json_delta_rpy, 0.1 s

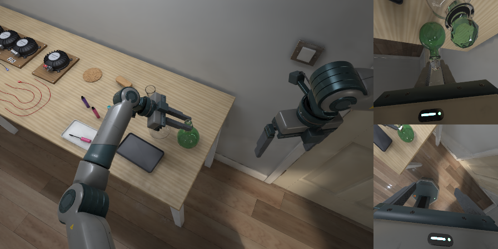R 502 -141 344, 0 0 -100, 0 -100 0, 128. L 733 88 146, -8 -77 -63, 99 -10 0, 31. Camera 275 156 922, 50 -7 -86, -14 -99 0

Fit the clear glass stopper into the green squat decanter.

{"right": {"position": {"x": 0.7, "y": 0.0, "z": -0.3}}, "left": {"position": {"x": 0.3, "y": 0.0, "z": 2.3}, "grip": 0.00}}
